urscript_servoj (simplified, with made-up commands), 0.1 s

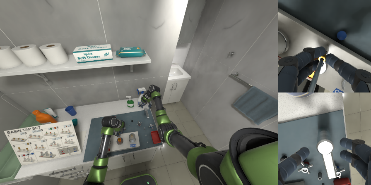R joints 3 33 71 38 -99 101, 667 -194 1047, 0 -4 -100, -12 -99 4, 51, tips 0 -34 146, 12 33 147, -12 33 147. L joints -16 3 108 25 -90 131, 471 80 1000, -5 14 -99, 36 -92 -15, 0, tips 0 10 145, 12 -7 147, -12 -8 147. Torso joints 781. Base. Camera 116 -17 1792, 71 -14 -69, -19 -98 0
right: servoj([0.0571, 0.5717, 1.2458, 0.6609, -1.7228, 1.7621])
right: rq_move(153)
right: set_thumb([0.000, -0.034, 0.146])
right: set_index([0.012, 0.033, 0.147])
right: set_middle([-0.012, 0.033, 0.147])
left: servoj([-0.2756, 0.0445, 1.8768, 0.4303, -1.5643, 2.2942])
left: rq_move(254)
left: set_thumb([0.000, 0.010, 0.145])
left: set_index([0.012, -0.007, 0.147])
left: set_middle([-0.012, -0.008, 0.147])
set_torso([0.781])
set_base([0.000, 0.000, 0.0000])

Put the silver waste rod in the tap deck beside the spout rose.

right: set_thumb([0.000, -0.035, 0.146])
left: servoj([-0.2756, 0.0398, 1.8564, 0.4308, -1.5413, 2.2841])
left: rq_move(255)
left: set_thumb([0.000, 0.004, 0.143])
left: set_index([0.012, -0.001, 0.144])
left: set_middle([-0.012, -0.004, 0.145])
set_base([0.000, 0.000, -0.0004])
